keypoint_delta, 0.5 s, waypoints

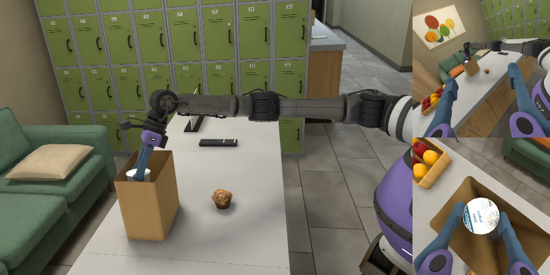R -228 464 784, -41 84 -36, -28 26 92, 65. L 439 195 467, -68 17 72, 73 9 67, 100. Camera 656, -3 43 90, 100 8 0

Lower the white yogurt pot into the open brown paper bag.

R487573495514514514515505507 L500500500
